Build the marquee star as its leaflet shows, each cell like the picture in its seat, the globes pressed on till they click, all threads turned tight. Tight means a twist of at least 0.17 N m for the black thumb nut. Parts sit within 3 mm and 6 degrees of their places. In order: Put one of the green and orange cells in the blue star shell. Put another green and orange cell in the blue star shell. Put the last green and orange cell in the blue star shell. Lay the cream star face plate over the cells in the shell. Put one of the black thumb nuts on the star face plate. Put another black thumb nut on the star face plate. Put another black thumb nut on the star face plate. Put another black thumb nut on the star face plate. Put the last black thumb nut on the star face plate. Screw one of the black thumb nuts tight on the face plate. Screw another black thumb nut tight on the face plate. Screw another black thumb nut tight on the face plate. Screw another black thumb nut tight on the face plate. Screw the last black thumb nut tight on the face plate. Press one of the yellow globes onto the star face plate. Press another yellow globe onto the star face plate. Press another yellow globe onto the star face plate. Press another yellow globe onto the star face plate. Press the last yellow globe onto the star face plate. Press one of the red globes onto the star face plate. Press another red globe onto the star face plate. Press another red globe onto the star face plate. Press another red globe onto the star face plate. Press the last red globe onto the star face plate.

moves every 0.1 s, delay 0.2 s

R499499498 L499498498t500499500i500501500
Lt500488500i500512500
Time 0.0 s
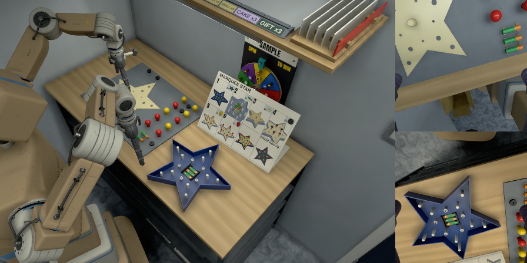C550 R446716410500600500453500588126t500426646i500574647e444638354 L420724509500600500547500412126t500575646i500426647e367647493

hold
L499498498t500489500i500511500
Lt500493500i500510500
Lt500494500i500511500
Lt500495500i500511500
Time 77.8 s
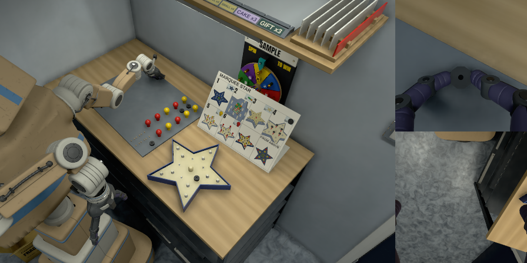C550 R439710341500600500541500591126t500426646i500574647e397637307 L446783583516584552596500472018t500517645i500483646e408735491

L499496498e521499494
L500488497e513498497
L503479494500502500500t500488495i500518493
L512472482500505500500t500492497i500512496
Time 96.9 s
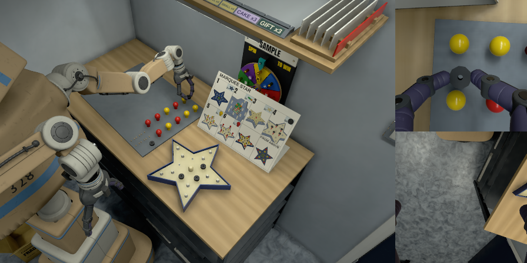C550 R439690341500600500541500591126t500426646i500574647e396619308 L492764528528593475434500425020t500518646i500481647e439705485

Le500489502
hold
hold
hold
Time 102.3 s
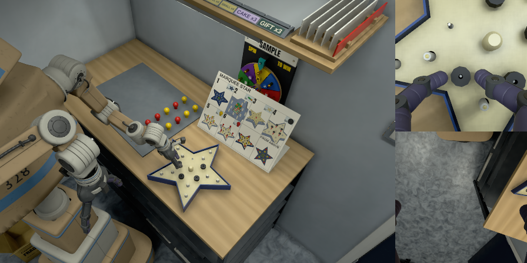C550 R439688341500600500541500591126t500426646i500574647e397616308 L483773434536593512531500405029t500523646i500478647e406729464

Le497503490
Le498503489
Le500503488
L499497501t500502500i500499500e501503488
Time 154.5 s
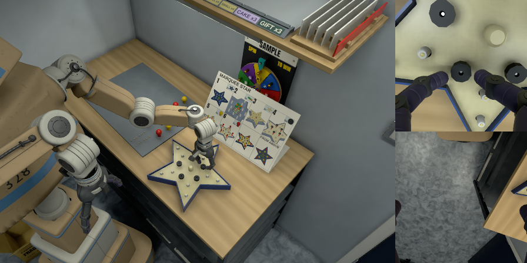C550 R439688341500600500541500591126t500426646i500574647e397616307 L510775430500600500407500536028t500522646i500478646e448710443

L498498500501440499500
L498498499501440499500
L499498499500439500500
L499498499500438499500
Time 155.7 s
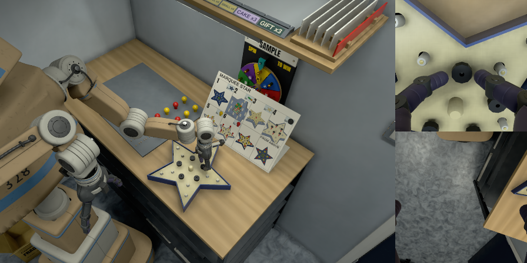C550 R439689341500600500541500591126t500426646i500574647e397616308 L510775430500600500555499416028t500522646i500478646e442715436

L499501500501462500500
L498499500501485500500
hold
L498497500500500500500
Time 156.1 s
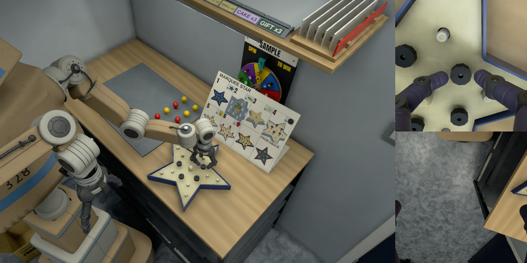C550 R439688341500600500541500591126t500426646i500574647e396616308 L510776430500600500595500468028t500522646i500478646e443714435

L498498499
L498501499
L498504499t500496500i500504500
L498503499
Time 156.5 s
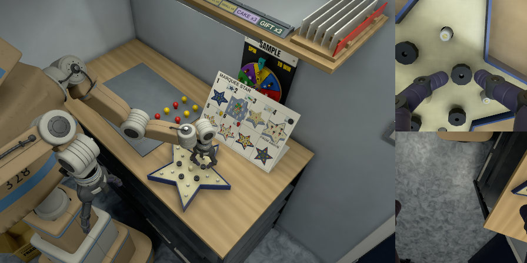C550 R439688341500600500541500591126t500426646i500574647e396616308 L509777430500600500595500468028t500522646i500478646e443714435

Lt500496500i500504500
L498499500t500501500i500500501
L498500500500504500500t500496499i500506498
L498500500500525500500t500492497i500512495
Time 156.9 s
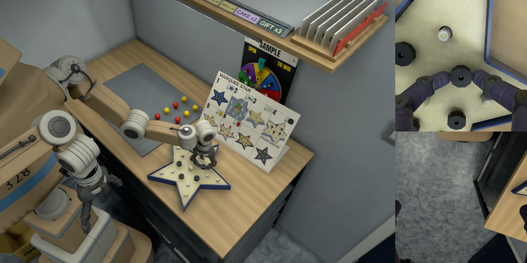C550 R439688341500600500541500591126t500426646i500574647e396616308 L510778430500600500595500468023t500520646i500481647e443714434

L498499500500547500500t500489496i500516494
L499499500500559500500
L498499500500563500500t500490497
L498498500500562499500
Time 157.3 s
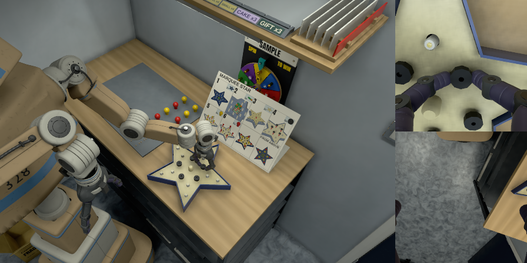C550 R439688341500600500541500591126t500426646i500574647e396616308 L510778430500600500555501416019t500518645i500483646e442715436

L498499500500562500500
L499499500500563500500
L499499500499563500500
L498499500499562500500
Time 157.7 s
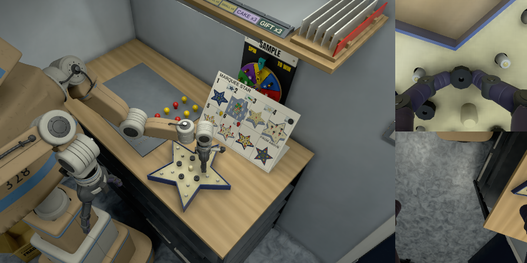C550 R439688341500600500541500591126t500426646i500574647e396616308 L510778430500600501470501405019t500518645i500483646e441716438

L498499500500563500500e510492508
L498499499500562500500
L498499499500563500500
L498499500500562501500
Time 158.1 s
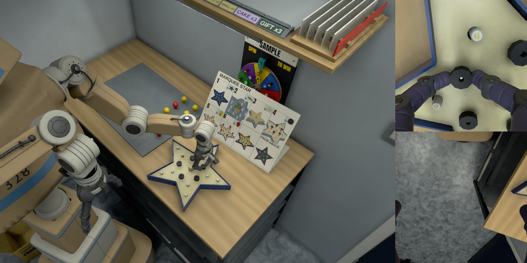C550 R439688341500600500541500591126t500426646i500574647e397616308 L510778430501600501411501453019t500518645i500483646e444714441

L498499500500562501500
L498499499500562501500
L498499499500562500500
L498499500500563500500
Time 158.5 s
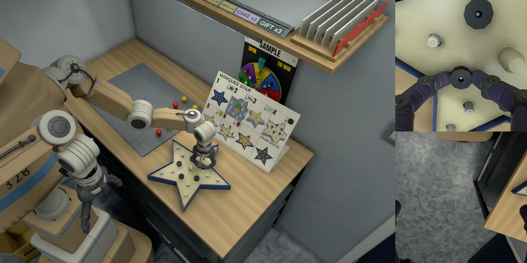C550 R439689341500600500541500591126t500426646i500574647e397616308 L510778430500600501408500539019t500518645i500483646e448710445

L498499500500563501500
L498499500500563501500
L498499500500562501500
L498499500500563500500
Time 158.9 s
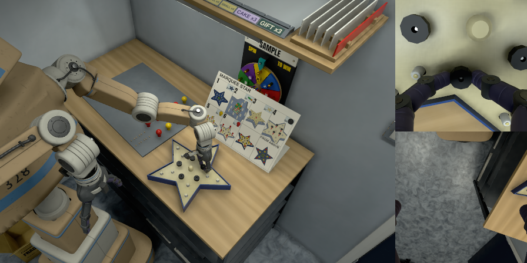C550 R439689341500600500541500591126t500426646i500574647e397616308 L510778430500600501472500596018t500518645i500483646e454703448

L498499500500563500500
L498499500500563500500
L497499500500558500500t500493497i500511496
L498498500500539500500t500498499i500504499
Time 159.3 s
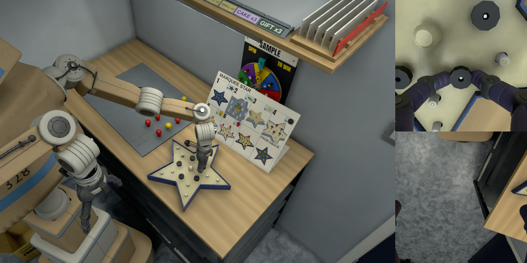C550 R439688341500600500541500591126t500426646i500574647e397616308 L510778430500600500557500582018t500518645i500483646e457698449

L498497500t500501500i500499500
L498495500500498500500t500503500i500497500
L498493500500488500500
L498490499500468499500
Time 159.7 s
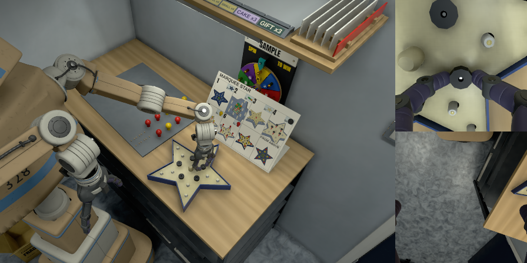C550 R439689341500600500541500591126t500426646i500574647e397616308 L510778430500600500580500560022t500519646i500481646e458696449

L497489498500450499500
L497492499500440500500e495509497
L497496500500437500500t500501500i500499500
L498498499500438500500
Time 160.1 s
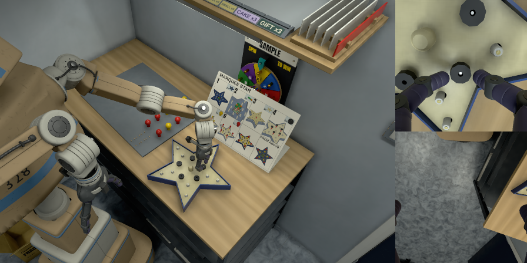C550 R439688341500600500541500591126t500426646i500574647e396616307 L510775430500600500522500598025t500521645i500479646e457698449

L498498499500438500500
L497497499500438500500t500501501
L497498500500438500500i500499501
L498498500500439500500
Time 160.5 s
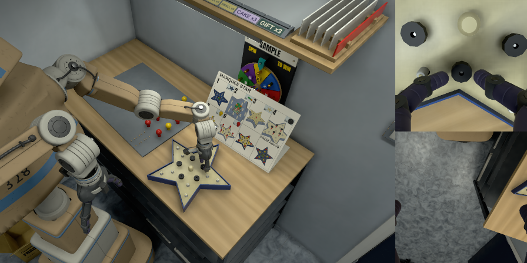C550 R439688341500600500541500591126t500426646i500574647e396616307 L510775430500600500447500585027t500522646i500479646e454703447

L498498500500437499500
L497498499500439499500
L497498499500439499500
L498497499500439500500
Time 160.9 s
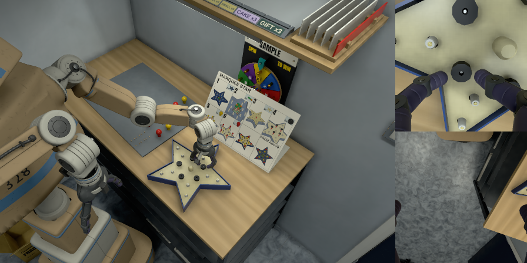C550 R439688341500600500541500591126t500426646i500574647e396616307 L510775430500600500401500514029t500523646i500478647e449709444

L498498499501439500500
L498498499501440500500
L498498499501439499500
L499498500500438499500
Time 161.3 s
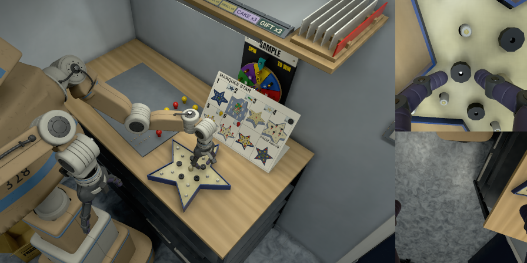C550 R439688341500600500541500591126t500426646i500574647e396616308 L509775430499600500425499434029t500523646i500478647e444714440

L499498500500439499500
L498498500501438500500
L498498500501439500500
L498498499501439500500
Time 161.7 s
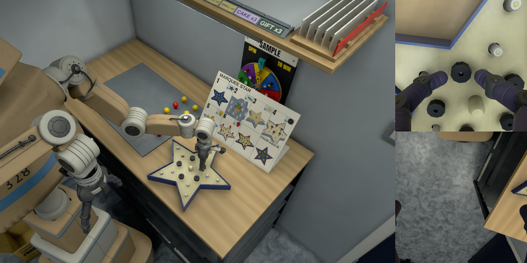C550 R439688341500600500541500591126t500426646i500574647e396616308 L510775430500600500504500400029t500523646i500478647e442716438

L498498499500438499500
L498500499500439499500
L498502500501442500500
L499501500501462500500
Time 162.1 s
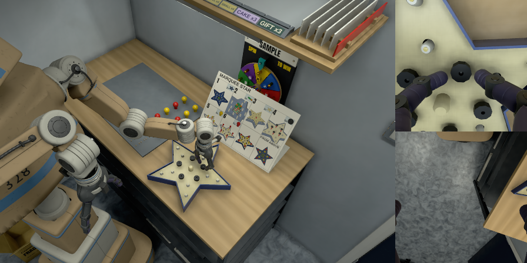C550 R439688341500600500541500591126t500426646i500574647e396616308 L509775430500600499579499438029t500523646i500478647e441716437

L499499500501486500500
L499498499500498500500
L498497500500500500500
hold
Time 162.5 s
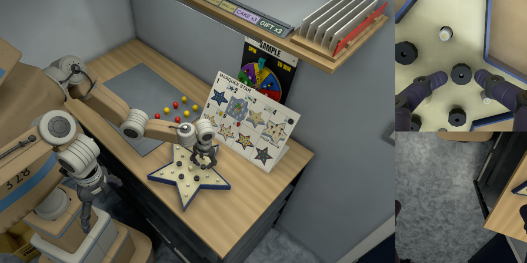C550 R439688341500600500541500591126t500426646i500574647e396616308 L510776430500600500595500468029t500523646i500478647e443715436

L498498500
hold
L498501499
L498504499t500494500i500506500
L498504500
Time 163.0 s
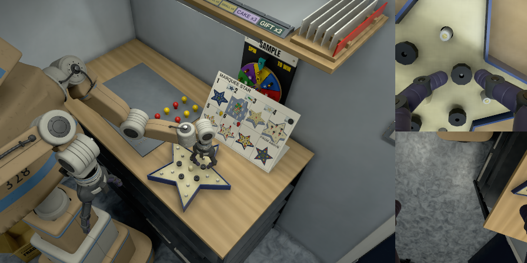C550 R439688341500600500541500591126t500426646i500574647e396616308 L510776430500600500595500468029t500523646i500478647e442715436

L499501500t500494500i500506500
L498500500t500500499i500506499
L498500500500504500500t500495498i500507497
L498500500500522500500t500491497i500513495
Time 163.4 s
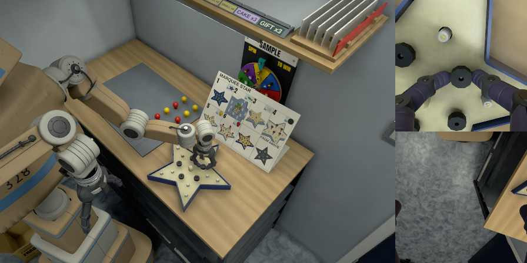C550 R439688341500600500541500591126t500426646i500574647e396616308 L510778430500600500595500468020t500518647i500482647e443715435

L498500500500543500500t500487495i500516493
L498500500500555500500
L498500500500557500500i500516494
L498500500500558500500t500489496
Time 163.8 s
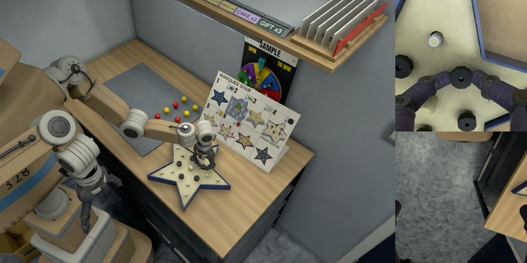C550 R439688341500600500541500591126t500426646i500574647e397616308 L510778430500600500575500434018t500517646i500483646e442715437

L498500500500557500500
L498500500500557500500e504497508
L498500500500558500500
L498500500500559500500
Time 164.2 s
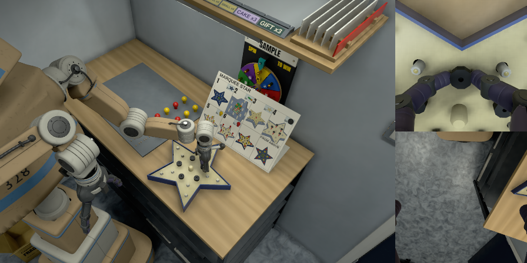C550 R439688341500600500541500591126t500426646i500574647e397616308 L510778430500600501496501400018t500517646i500483646e442716439

L498500500500558500500
L498500500500558500500
L498500500500558501500e514487510
L498500500500558501500
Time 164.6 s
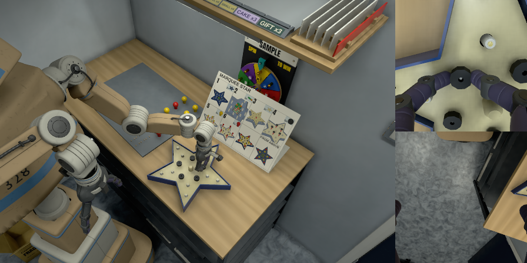C550 R439688341500600500541500591126t500426646i500574647e397616308 L510778430501600501431501427018t500517646i500483646e444714441

L498500500500557501500
L498500500500559500500
L498500500499553500500
L498500500499535500500
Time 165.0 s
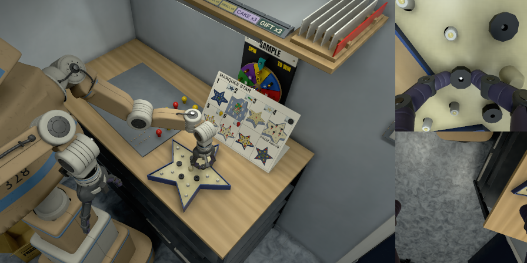C550 R439688341500600500541500591126t500426646i500574647e397616308 L510778430500600501400500499018t500517646i500483646e449709445

L498500500500514501500
hold
L497500500500501500500
L497500500
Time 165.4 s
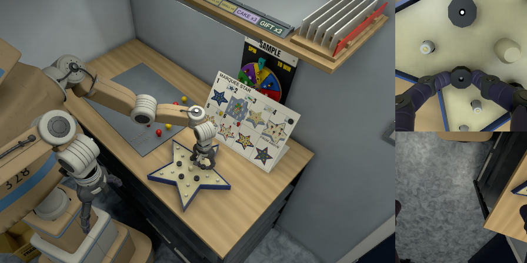C550 R439689341500600500541500591126t500426646i500574647e397616308 L510778430500600500408500539018t500517646i500483646e452706446

hold
L498500500500503500500t500485494i500521491
L498500500500520500500t500475488i500536480
L498501500500539500500t500466480i500547467
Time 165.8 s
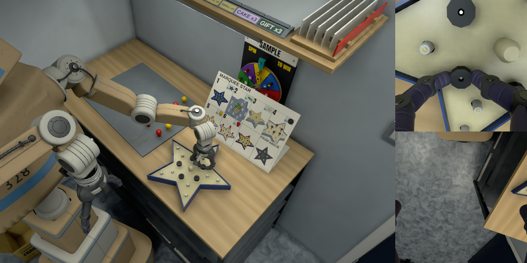C550 R439689341500600500541500591126t500426646i500574647e397616308 L510778430500600500408500540018t500517646i500483646e452706447

L498501500500548500500t500465479i500547466
L498501500500551500500
L498501500500552500500t500466480
L498501499500551500500
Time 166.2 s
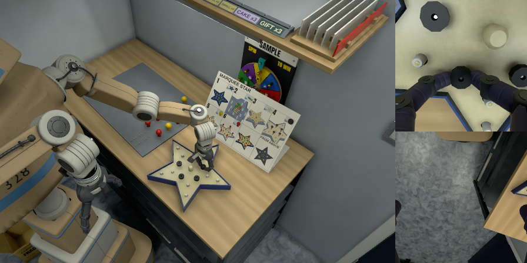C550 R439688341500600500541500591126t500426646i500574647e397616308 L510778430500600500441500581016t500516645i500484646e455702448

L497501500500552500500
L497501500500550500500
L497501500500543500500
L497501500500535500500
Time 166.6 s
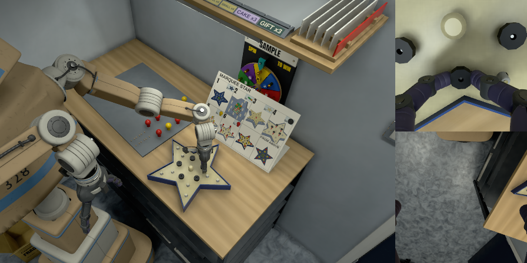C550 R439689341500600500541500591126t500426646i500574647e397616308 L510778430500600500508500600016t500516645i500484646e457698449

L497501500500524500500
L497501500500514500500
L497501500500507500500
hold
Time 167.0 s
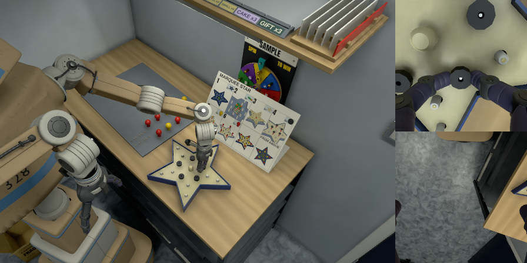C550 R439689341500600500541500591126t500426646i500574647e397616308 L510778430500600500548500588016t500516645i500484646e458696449

hold
L497500500t500474487i500538478
Lt500491497i500515495
L497499500t500501500i500499500
Lt500503500i500497500
Lt500503500i500497500
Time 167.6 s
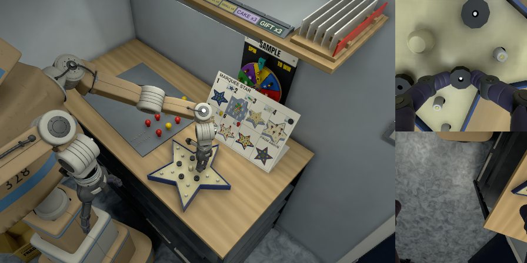C550 R439689341500600500541500591126t500426646i500574647e397616308 L510778430500600500551500586018t500517645i500483646e458696449

hold
Lt500502500
hold
L497498500
L498494500501495500500
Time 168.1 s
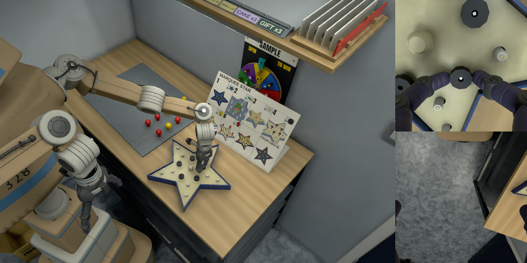C550 R439688341500600500541500591126t500426646i500574647e396616308 L510778430500600500552500585023t500520645i500481646e458696449

L498490499501488500500i500498501
L499488496500475499500
L500489494500463499500i500499500
L501490493500452500500t500501501
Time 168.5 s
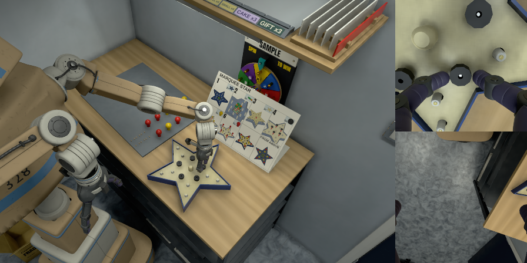C550 R439688341500600500541500591126t500426646i500574647e396616307 L510776430500600500537500593025t500521645i500479646e458696449

L502491492499448500500i500499500
L501493491500444500500t500501501
L500495492500444500500t500501500e496507491
L500495491500445500500t500501500e494510491
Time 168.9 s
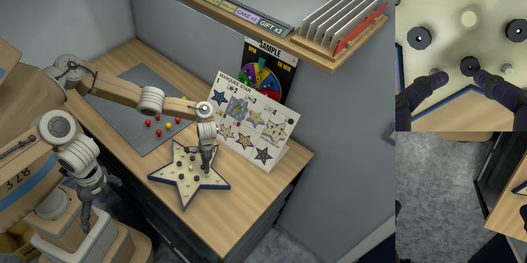C550 R439688341500600500541500591126t500426646i500574647e396616307 L512773426500600500457500590027t500522646i500478646e458697446

L500496492500445499500e493511491
L499496491500444499500
L498496491500445499500
L497497492500445500500
